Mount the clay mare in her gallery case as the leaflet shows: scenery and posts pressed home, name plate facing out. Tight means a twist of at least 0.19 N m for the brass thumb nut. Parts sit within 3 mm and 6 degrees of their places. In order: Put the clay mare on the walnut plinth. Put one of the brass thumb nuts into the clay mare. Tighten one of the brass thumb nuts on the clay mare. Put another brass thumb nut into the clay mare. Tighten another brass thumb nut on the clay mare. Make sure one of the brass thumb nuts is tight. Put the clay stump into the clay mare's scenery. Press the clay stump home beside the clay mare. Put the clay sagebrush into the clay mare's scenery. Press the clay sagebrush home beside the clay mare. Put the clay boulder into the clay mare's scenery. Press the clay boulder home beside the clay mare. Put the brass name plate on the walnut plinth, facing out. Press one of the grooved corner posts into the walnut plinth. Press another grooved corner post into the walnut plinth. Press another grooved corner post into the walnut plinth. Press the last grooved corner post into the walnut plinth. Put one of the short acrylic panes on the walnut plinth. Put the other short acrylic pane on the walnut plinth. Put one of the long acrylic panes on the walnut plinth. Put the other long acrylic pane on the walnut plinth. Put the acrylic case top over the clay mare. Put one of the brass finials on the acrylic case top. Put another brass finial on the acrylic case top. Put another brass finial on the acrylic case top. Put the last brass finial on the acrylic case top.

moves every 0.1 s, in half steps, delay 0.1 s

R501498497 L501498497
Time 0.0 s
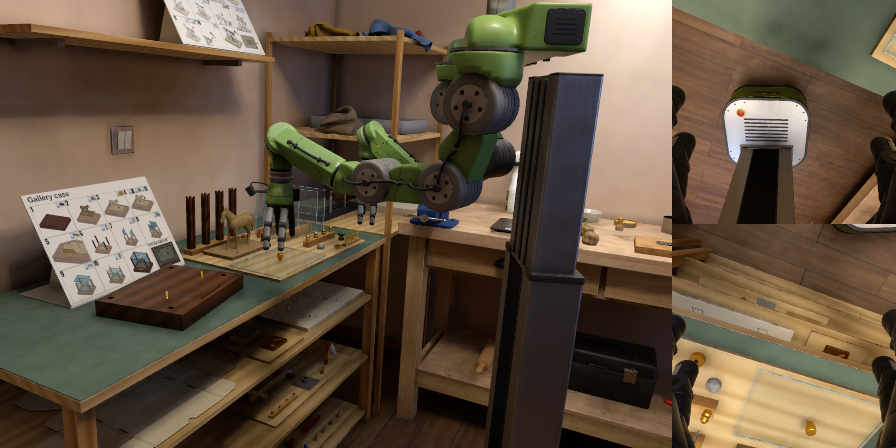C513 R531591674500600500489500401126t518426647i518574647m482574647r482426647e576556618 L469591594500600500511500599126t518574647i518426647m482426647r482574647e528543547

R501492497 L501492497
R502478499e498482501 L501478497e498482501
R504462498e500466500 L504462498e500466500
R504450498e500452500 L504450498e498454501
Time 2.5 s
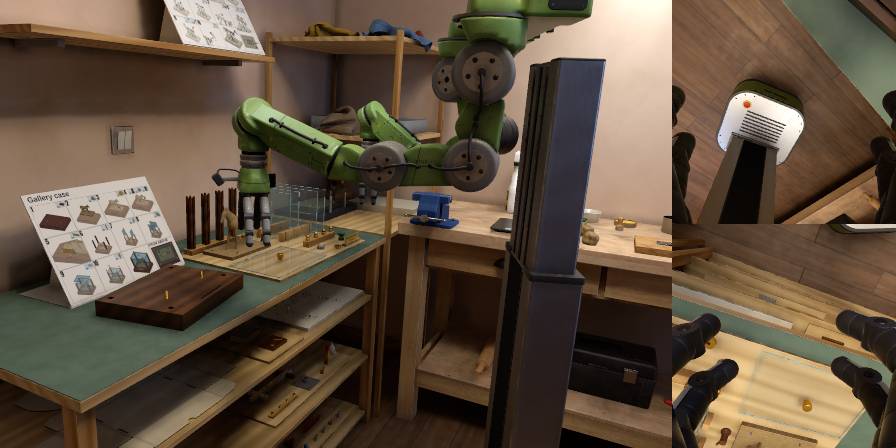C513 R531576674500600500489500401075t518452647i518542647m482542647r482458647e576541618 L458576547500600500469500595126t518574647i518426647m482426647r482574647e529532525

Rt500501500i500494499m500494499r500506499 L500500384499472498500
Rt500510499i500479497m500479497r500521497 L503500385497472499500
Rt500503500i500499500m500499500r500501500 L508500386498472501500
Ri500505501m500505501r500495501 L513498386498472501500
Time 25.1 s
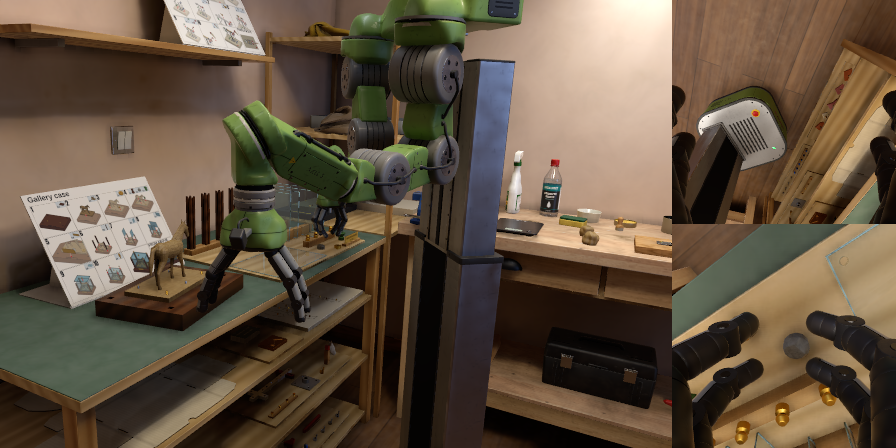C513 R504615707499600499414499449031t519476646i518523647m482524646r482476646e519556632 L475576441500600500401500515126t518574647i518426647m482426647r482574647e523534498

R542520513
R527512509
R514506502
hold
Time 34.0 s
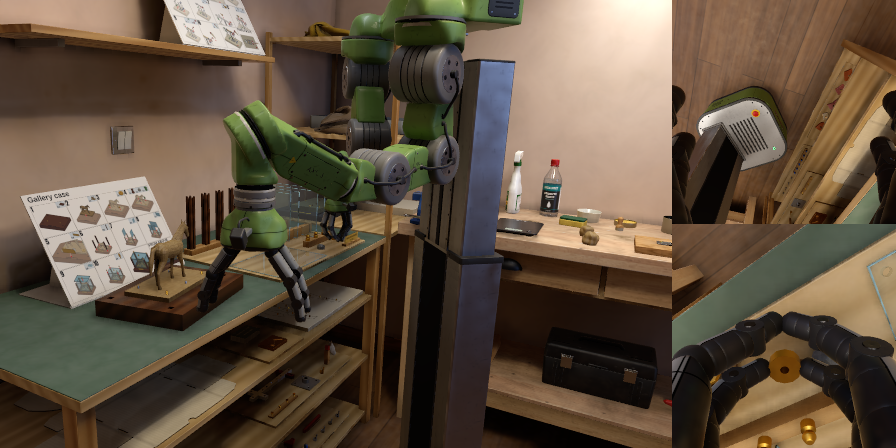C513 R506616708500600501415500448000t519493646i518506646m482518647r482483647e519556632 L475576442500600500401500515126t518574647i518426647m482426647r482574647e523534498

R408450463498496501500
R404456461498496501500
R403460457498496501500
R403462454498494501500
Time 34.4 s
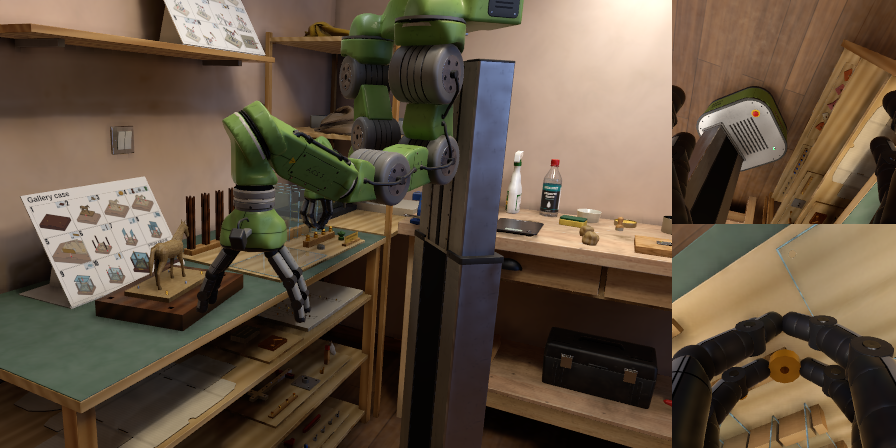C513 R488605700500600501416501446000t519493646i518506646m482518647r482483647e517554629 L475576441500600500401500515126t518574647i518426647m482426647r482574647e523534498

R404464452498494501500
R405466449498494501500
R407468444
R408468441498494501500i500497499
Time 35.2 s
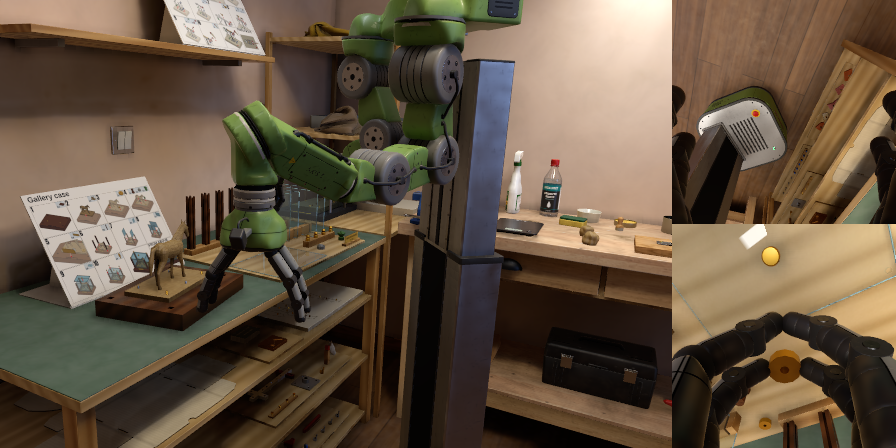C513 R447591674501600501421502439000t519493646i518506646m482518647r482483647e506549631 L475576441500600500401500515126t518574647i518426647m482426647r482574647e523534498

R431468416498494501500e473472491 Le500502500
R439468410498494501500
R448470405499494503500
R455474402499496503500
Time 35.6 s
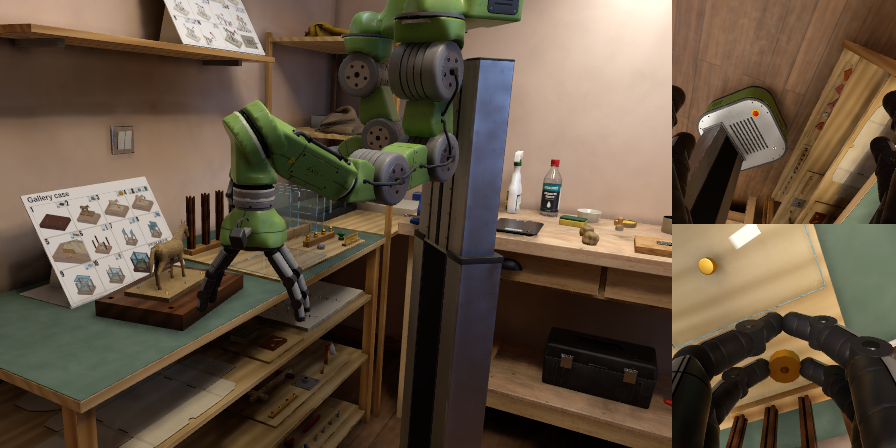C513 R433584656501600501423501436000t519493646i518506646m482518647r482483647e500544628 L475576441500600500401500515126t518574647i518426647m482426647r482574647e523534498

R464474397498496501500
R470476394498494501500
R476478394
R480478392498496501500
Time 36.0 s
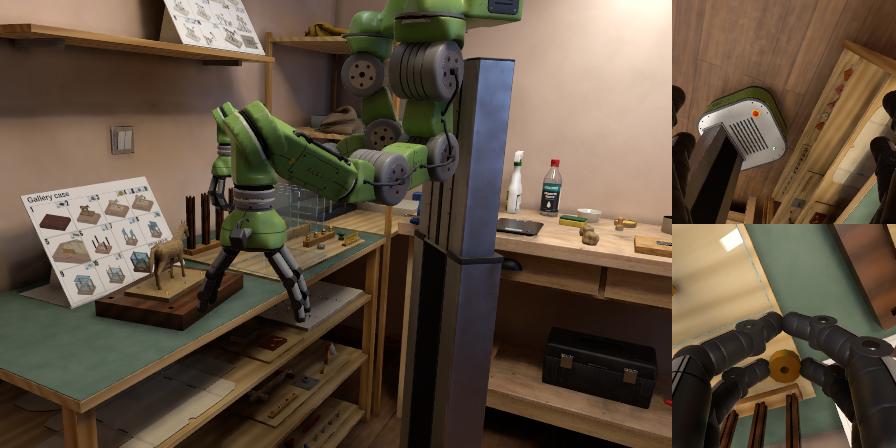C513 R426580637501600501425501434000t519493646i518506646m482518647r482483647e498543624 L475576441500600500401500515126t518574647i518426647m482426647r482574647e523534498

R484480392498496501500
R488482390498494501500
R488486390i500496498
R485488389498496501500
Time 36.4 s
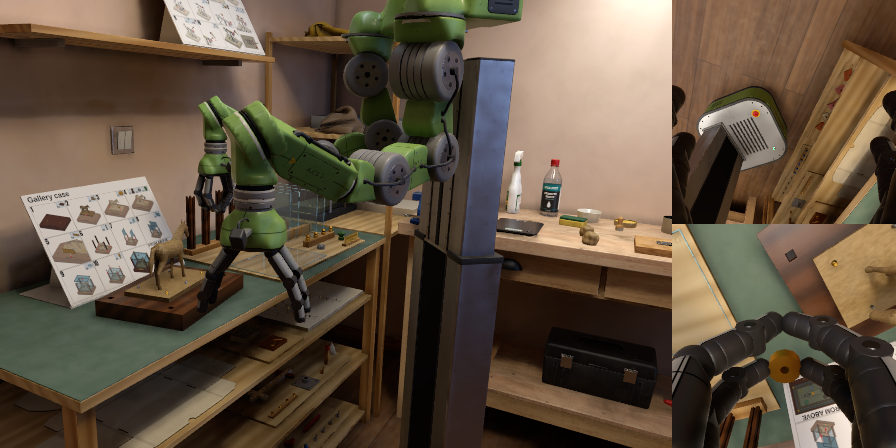C513 R423576614500600501427501431000t519493646i518506646m482518647r482483647e495541618 L475576441500600500401500515126t518574647i518426647m482426647r482574647e523534498

R483492390498496501500
R481496391498496501500
R476502394496496502500
R472510395
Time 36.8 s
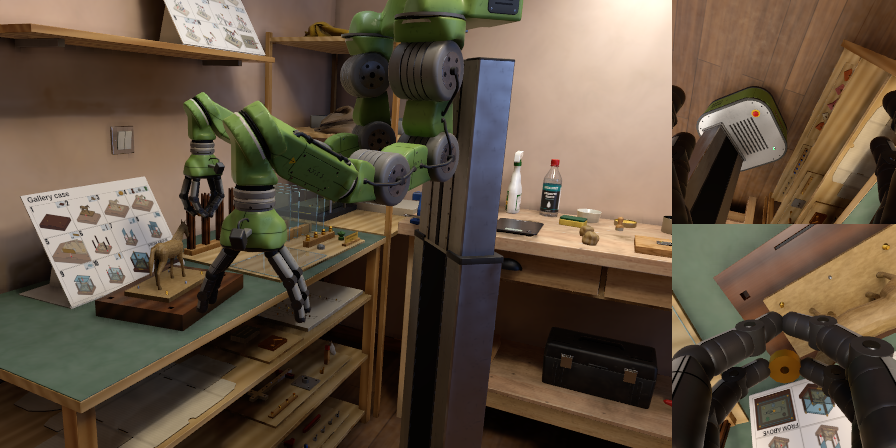C513 R419575590500600502429501429000t519493646i518506646m482518647r482483647e488540610 L475576441500600500401500515126t518574647i518426647m482426647r482574647e523534498

R468522400498496501500
R466538405
R468560418497498504500
R473576433497498504500
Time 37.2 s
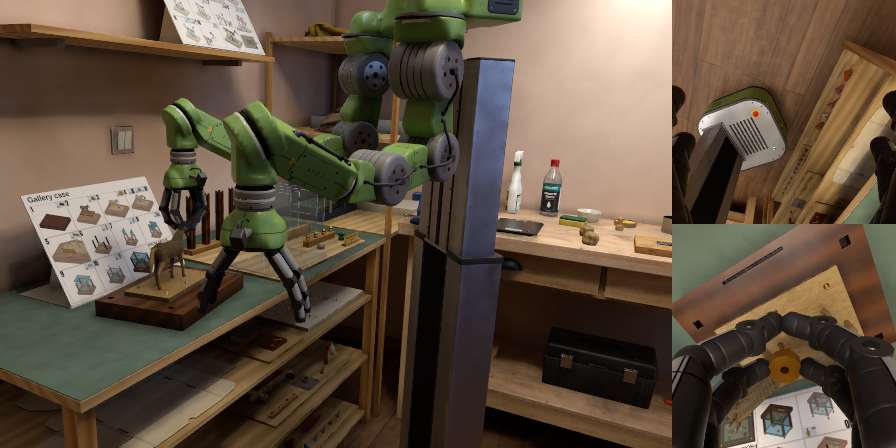C513 R413580569501600502431502428000t519493646i518506646m482518647r482483647e478542600 L475576441500600500401500515126t518574647i518426647m482426647r482574647e523534498

R481590453497496504500
R486594471
R492584488
R496568497
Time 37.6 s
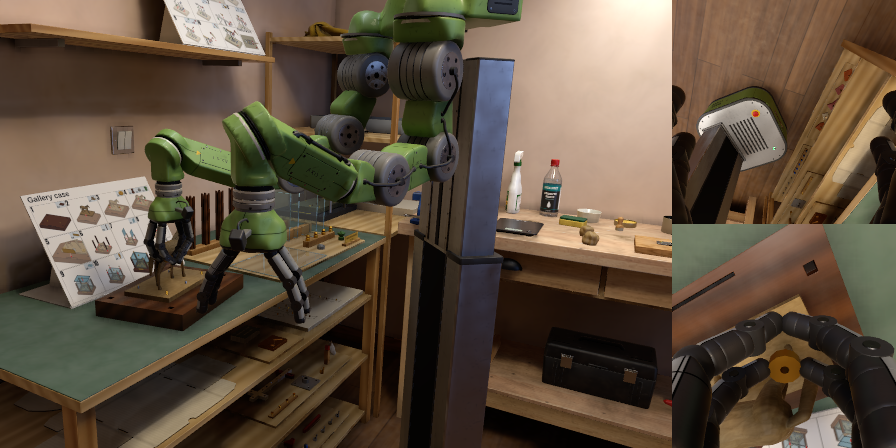C513 R408600556500600502432501426000t519493646i518506646m482518647r482483647e475548594 L475576441500600500401500515126t518574647i518426647m482426647r482574647e523534498

R499550503
R500534504
R500518504
hold
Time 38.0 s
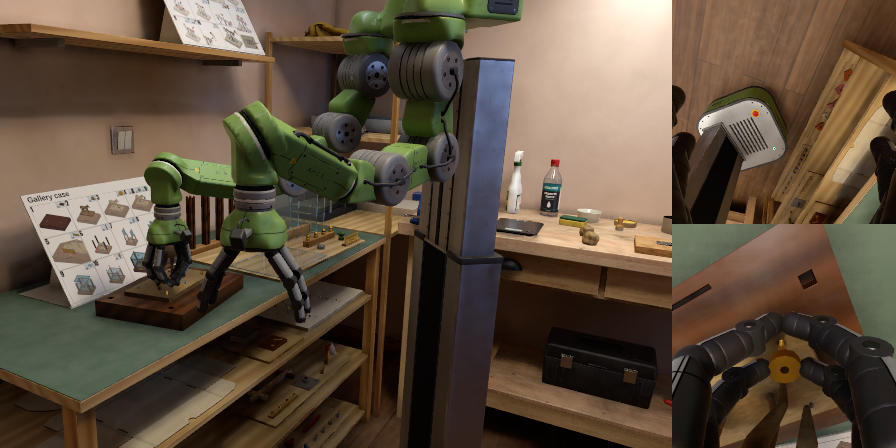C513 R408609556500600501432500426000t519493646i518506646m482518647r482483647e475549594 L475576441500600500401500515126t518574647i518426647m482426647r482574647e523534498

hold
hold
hold
Ri500497499
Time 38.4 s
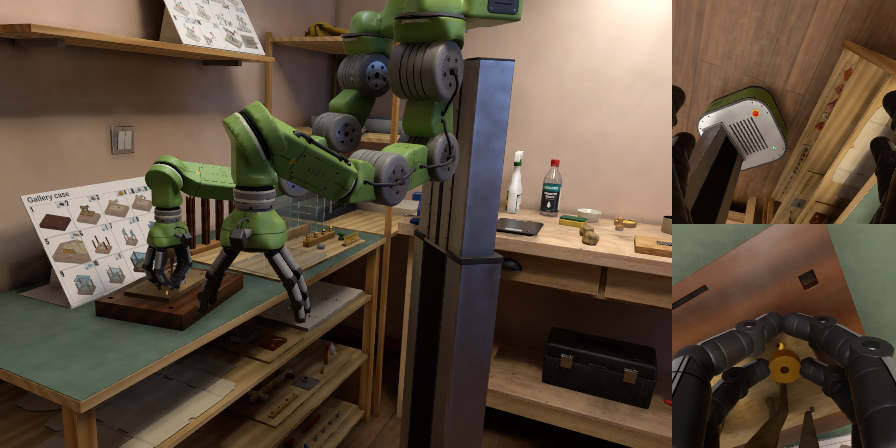C513 R408610556499600500432500426000t519493646i518506646m482518647r482483647e476550594 L475576441500600500401500515126t518574647i518426647m482426647r482574647e523534498

R500496504
R501496506
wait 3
R501500502
R503504501499500498500
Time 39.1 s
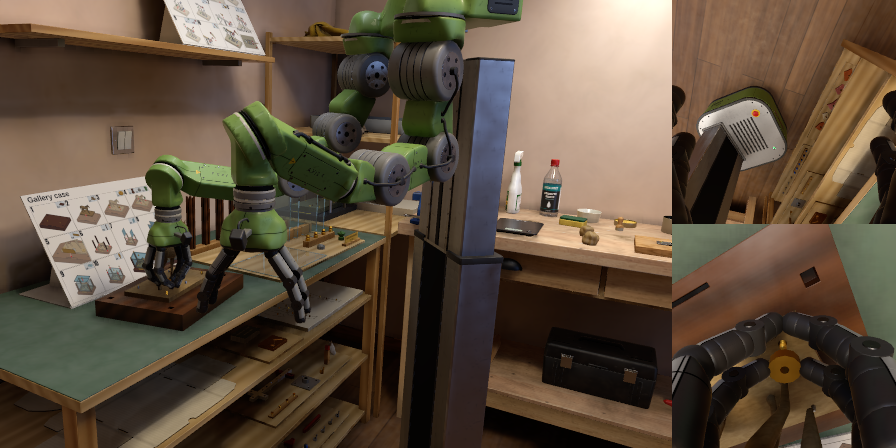C513 R408609556499600500432500426000t519493646i518506646m482518647r482483647e476550595 L475576441500600500401500515126t518574647i518426647m482426647r482574647e523534498

R504508503
R504510503
R504512504
R504510503
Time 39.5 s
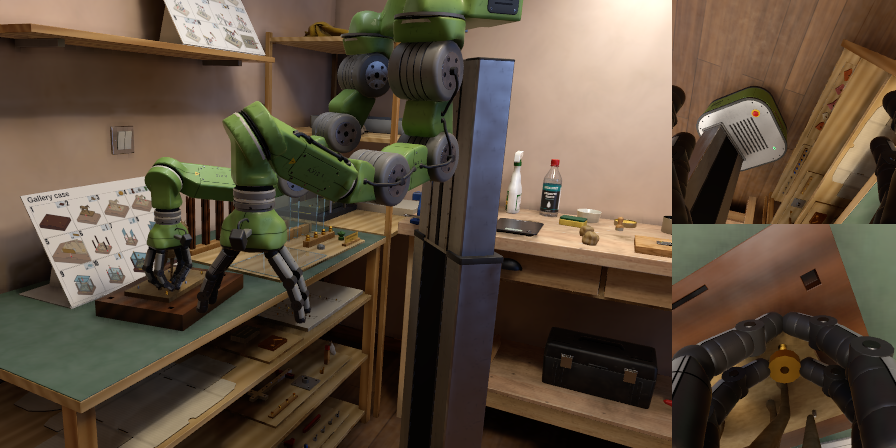C513 R408611556500600500432500426000t519493646i518506646m482518647r482483647e475550594 L475576441500600500401500515126t518574647i518426647m482426647r482574647e523534498

R502510504
R501508502
R502508504
R501506502498500501500
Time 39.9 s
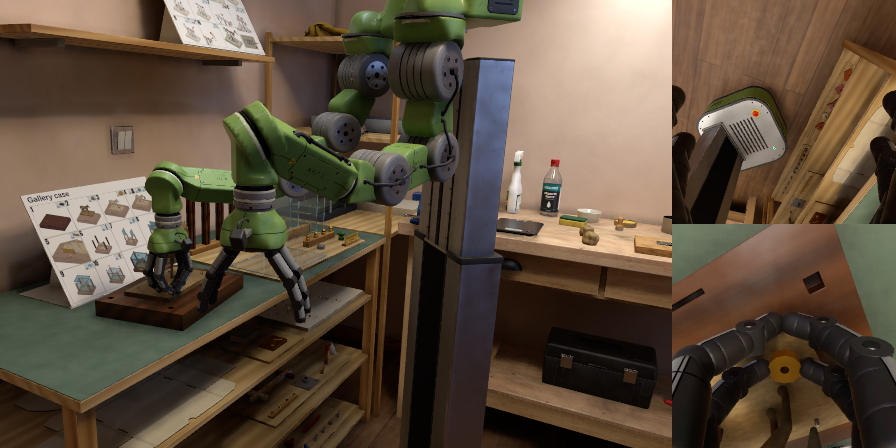C513 R408614556500600500432500426000t519493646i518506646m482518647r482483647e475550595 L475576441500600500401500515126t518574647i518426647m482426647r482574647e523534498

R503504501i500496498
hold
hold
hold
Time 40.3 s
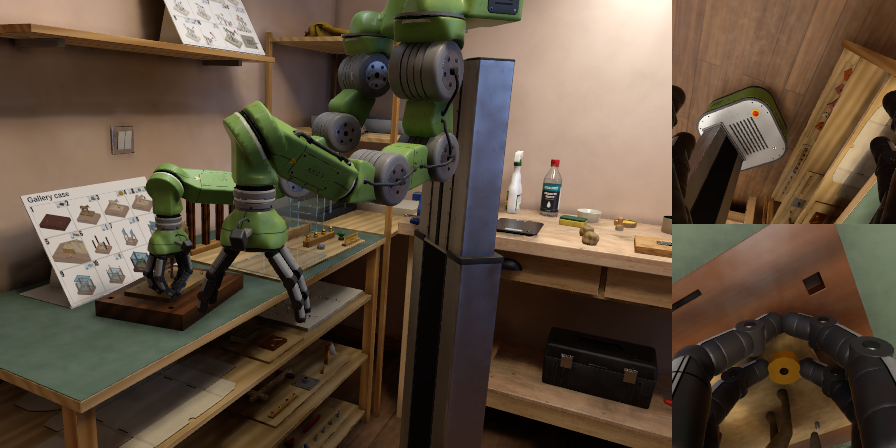C513 R408614556500600500432499426000t519493646i518506646m482517646r482482646e476550595 L475576441500600500401500515126t518574647i518426647m482426647r482574647e523534498

Rt500500499i500499499m500496499r500505499
Rt500494500i500506500m500499499r500502499
Rt500487500i500513501m500503500r500498500
Rt500487501i500515501m500503500r500497500
Ri500510501m500503501
Ri500505500
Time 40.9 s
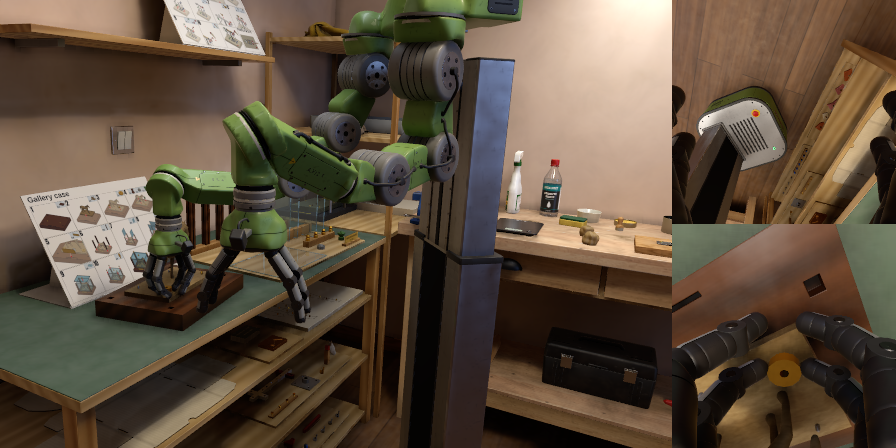C513 R408615556500600500432500426022t519481646i518518646m482520646r482480647e476551595 L475576441500600500401500515126t518574647i518426647m482426647r482574647e523534498

hold
hold
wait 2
R491498500
R474498497
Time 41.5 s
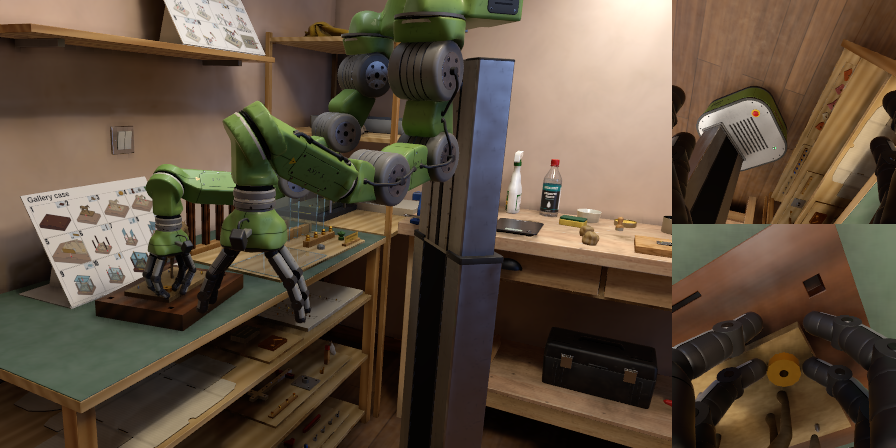C513 R408615556500600500432500426026t519479647i518521646m482521647r482479647e476551595 L475576441500600500401500515126t518574647i518426647m482426647r482574647e523534498

R478498491
R498498483500498500500r500504499
R518498478r500509498
R526498476r500512498
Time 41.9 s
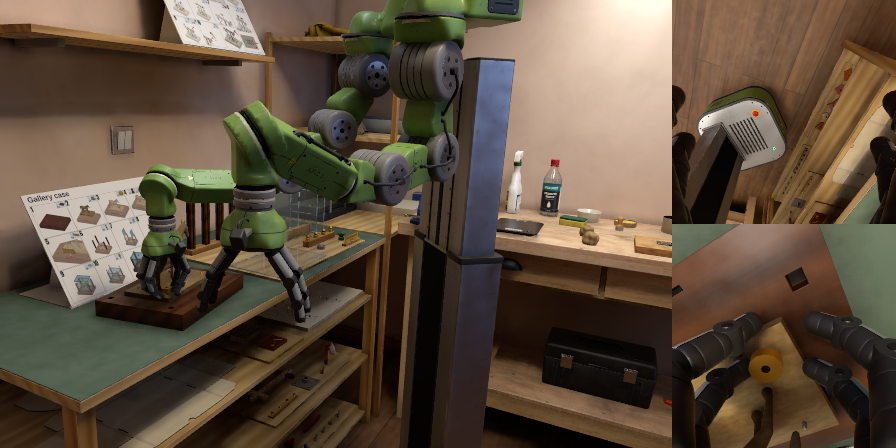C513 R405615554500600500433500426026t519479647i518521646m482521647r482469648e472547593 L475576441500600500401500515126t518574647i518426647m482426647r482574647e523534498

R534498492r500515497
R542498522r500515497
R530498538
R505498538r500499500
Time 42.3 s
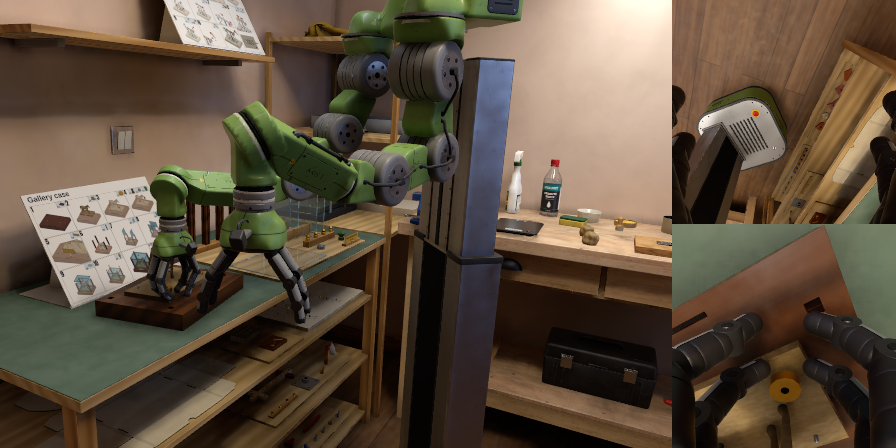C513 R412615555500600500433500426026t519479647i518521646m482521647r482483645e478552594 L475577441500600501401500515126t518574647i518426647m482426647r482574647e523534498

R484498530r500495501
R475500530m500496499
R468502512m500491498
R462502481m500489497
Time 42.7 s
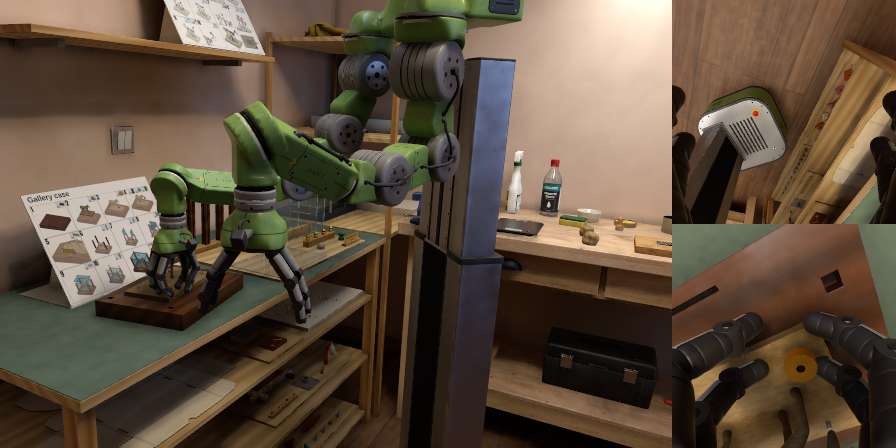C513 R409615560500600499433500425026t519479647i518521646m482528648r482480646e478552597 L475576441500600501401500515126t518574647i518426647m482426647r482574647e523534498

R474498466m500491497
R502496468m500499499
R522496473m500502501
R530498471r500509499
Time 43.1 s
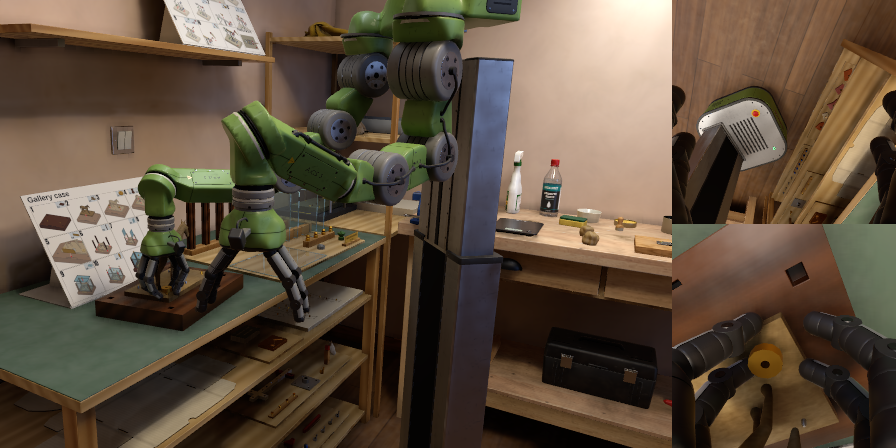C513 R405615555500600500433501426026t519479647i518521646m482519645r482470648e472547593 L474576442500600500401500515126t518574647i518426647m482426647r482574647e523534498

R535498489r500512498
R542498522r500513498
R529500541r500507498
R504500538r500499500
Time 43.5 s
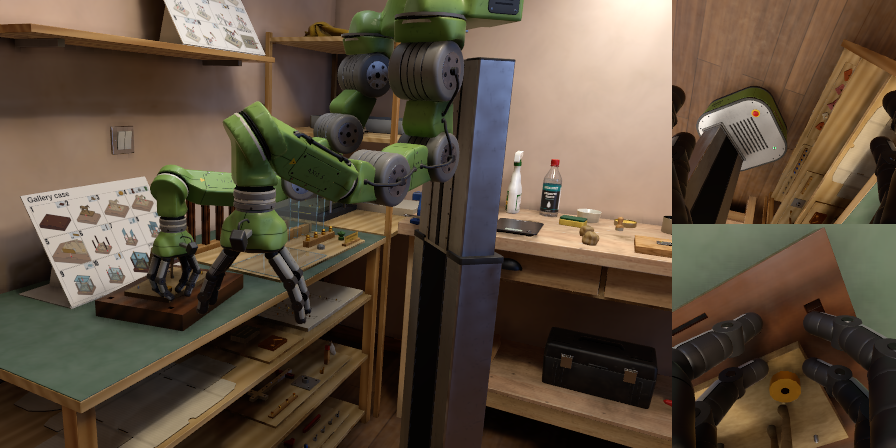C513 R413615556500600500433500426026t519479647i518521646m482521647r482482646e479553596 L475577441500600501401500515126t518574647i518426647m482426647r482574647e523534498

R484498530
R475500530m500496499
R469502513m500491498
R462502481m500489497
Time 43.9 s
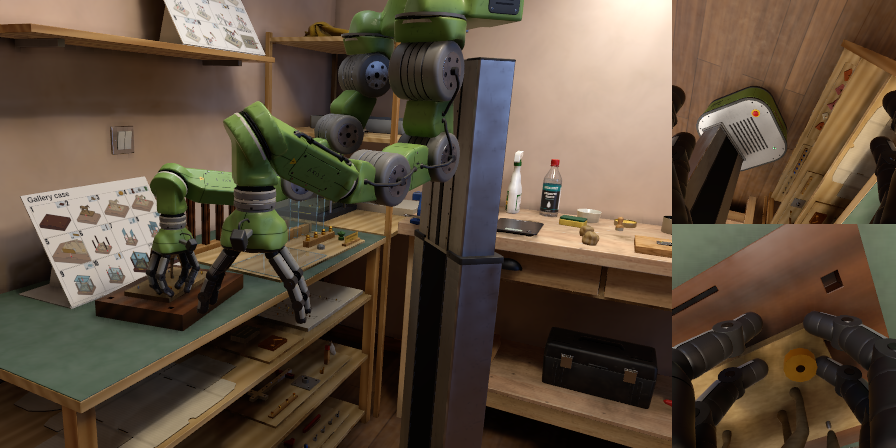C513 R409615560500600499433500425026t519479647i518521646m482528648r482480646e478552597 L475576441500600500401500515126t518574647i518426647m482426647r482574647e523534498

R474498466m500491498
R500496469m500499500
R521496471
R530498471m500503501r500508498
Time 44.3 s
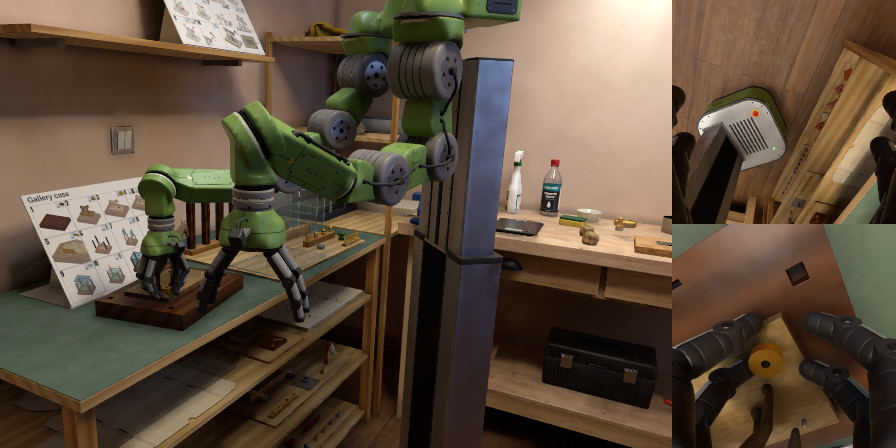C513 R405615555500600500433501426026t519479647i518521646m482519646r482471648e472547593 L474576442500600500401500515126t518574647i518426647m482426647r482574647e523534498

R536498491r500512498
R542498522r500513497
R529500539r500506499
R504500538r500500501
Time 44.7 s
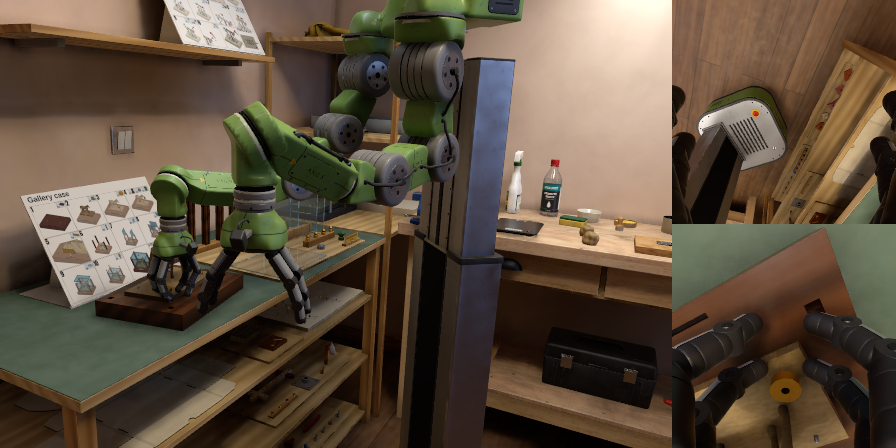C513 R413615555500600500433500426026t519479647i518521646m482521647r482481646e478552594 L475577441500600501401500515126t518574647i518426647m482426647r482574647e523534498

R484498530r500497501
R475500530m500496499
R469500513m500491498
R462500483m500489497
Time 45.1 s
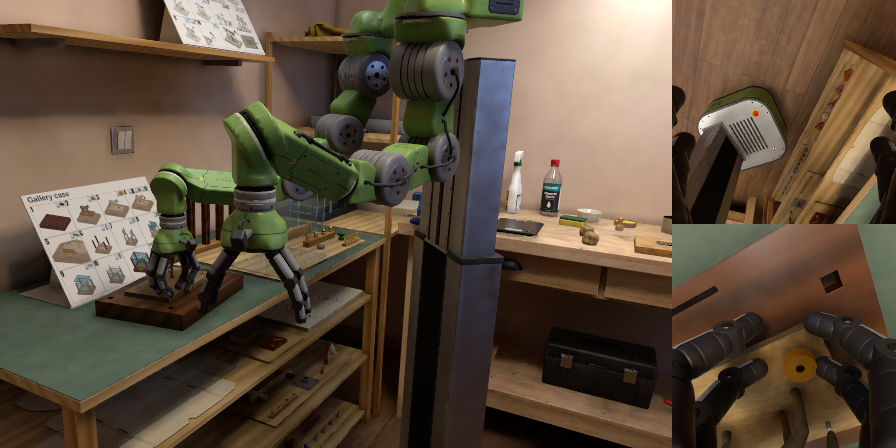C513 R409615560500600499433500425026t519479647i518521646m482528648r482479647e478552597 L475576441500600500401500515126t518574647i518426647m482426647r482574647e523534498

R474498466m500491498
R499496467m500499500
R521498471m500502501
R530498471r500509498
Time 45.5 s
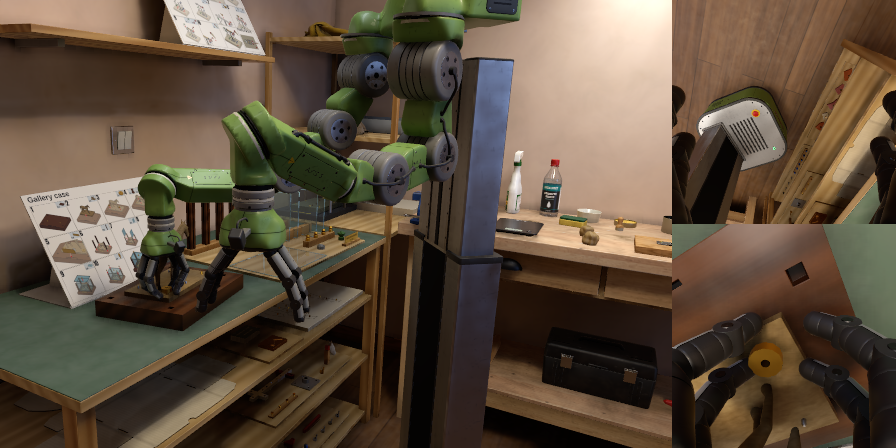C513 R406615554501600500433501426026t519479647i518521646m482519646r482470648e473548592 L474576442500600500401500515126t518574647i518426647m482426647r482574647e523534498

R536498491r500512497
R542498522r500513497
R529500541r500506499
R504500538r500500501
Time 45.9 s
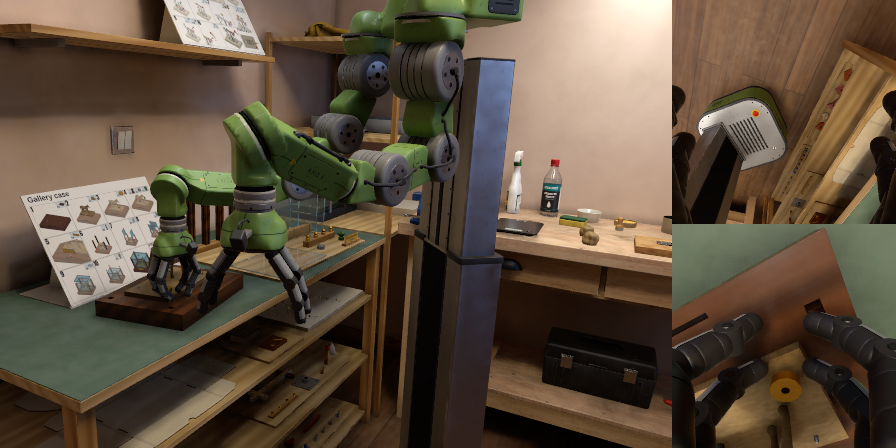C513 R413615556500600500433500426026t519479647i518521646m482521647r482482646e479553596 L475577441500600501401500515126t518574647i518426647m482426647r482574647e523534498

R484498530r500497501
R475500530m500496499
R469502513m500491498
R461502484m500489497
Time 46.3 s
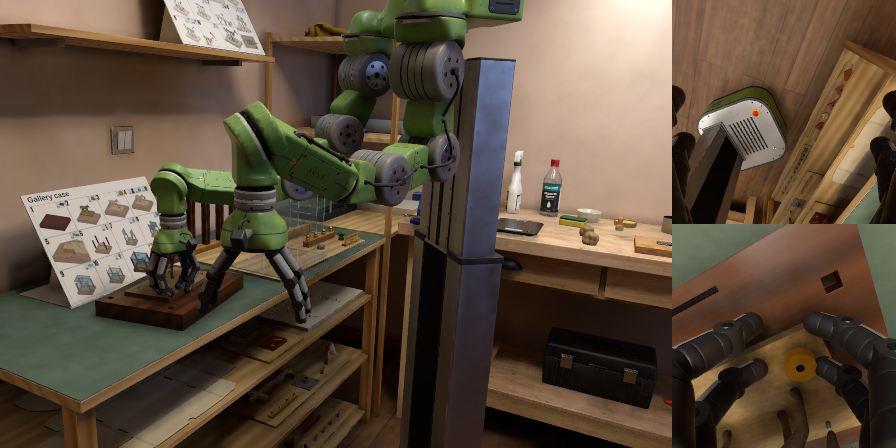C513 R409615560500600499433500425026t519479647i518521646m482528648r482480647e478552597 L475576441500600500401500515126t518574647i518426647m482426647r482574647e523534498

R474498466m500491498
R501494466m500499500
R521496471
R529498472m500502501r500508498
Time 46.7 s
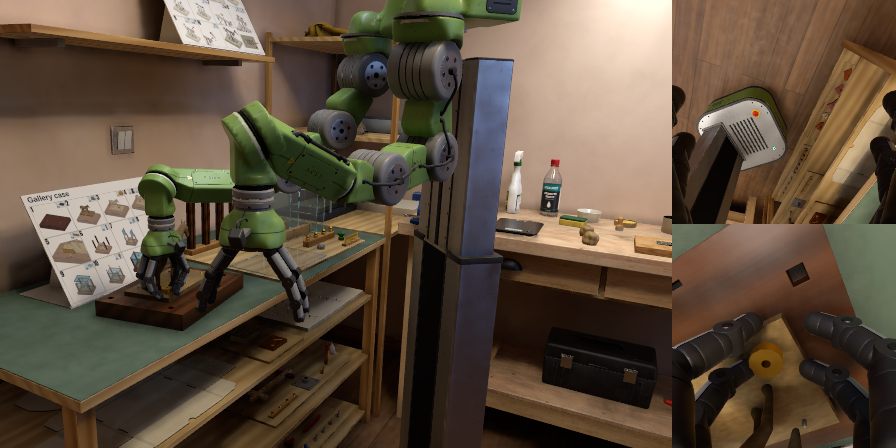C513 R405615555501600500433501426026t519479647i518521646m482519646r482470648e472547593 L474576442500600500401500515126t518574647i518426647m482426647r482574647e523534498

R535498489r500512498
R542498522m500501500r500513497
R531500540r500506499
R504500538r500500501
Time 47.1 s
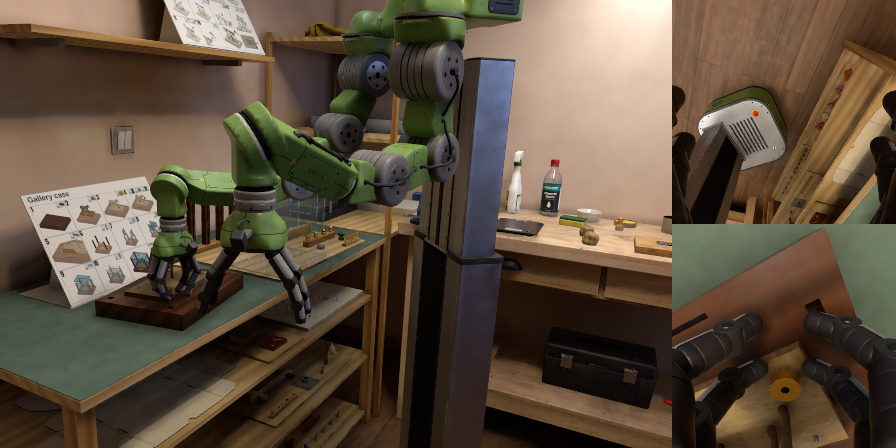C513 R412615555500600500433500426026t519479647i518521646m482520647r482481646e478551594 L475577441500600501401500515126t518574647i518426647m482426647r482574647e523534498

R482498531r500497501
R473500531
R469500513m500492498
R462500483m500490498
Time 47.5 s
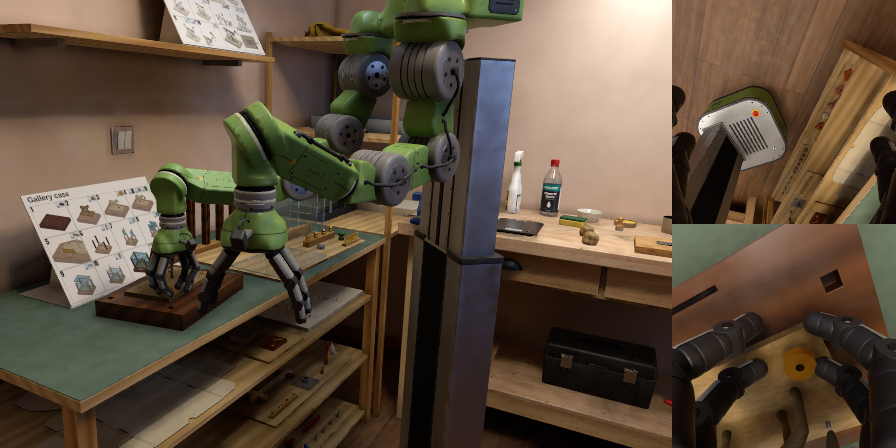C513 R408615560500600500433500426026t519479647i518521646m482526647r482479647e476551596 L475576441500600500401500515126t518574647i518426647m482426647r482574647e523534498

R474498466m500492498
R501496466m500498500
R521498471m500501500
R530498471m500502501r500509498
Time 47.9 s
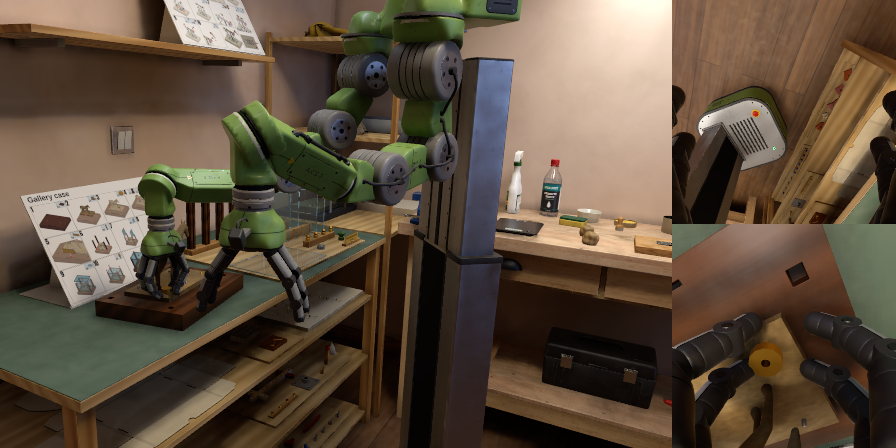C513 R405615555501600500433501426026t519479647i518521646m482519646r482470648e472547593 L474576442500600500401500515126t518574647i518426647m482426647r482574647e523534498

R536498491r500512498
R542498522r500513497
R529500541r500506499
R504500538r500499500
